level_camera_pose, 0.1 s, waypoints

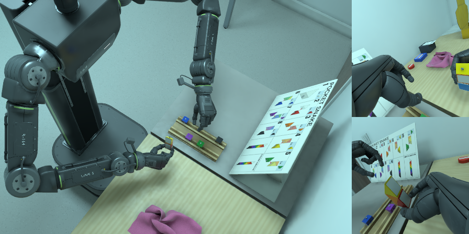R 36 1202 507, 48 47 74, 86 -8 -51, 10, tips 12 24 104, 13 54 105, 5 38 53, -9 36 47, -18 35 43. L 137 1135 565, -20 87 -46, -37 37 85, 16, tips 13 -18 104, 14 -56 104, 5 -37 61, -8 -34 54, -18 -33 49. Base. Camera 1292, 5 88 47, 100 -5 0
R509801377548547574586492449010t500500500i500500500m500500500r500500500l500500500 L534784391480587454463537585016t500500500i500500500m500500500r500500500l500500500 B500500500

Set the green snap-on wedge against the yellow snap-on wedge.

R509801377549547573585492448000t501513496i502486495r501499501l501499500 L541791393478588458435518573013t500498500i499497500m501500501r500501501 B500501500
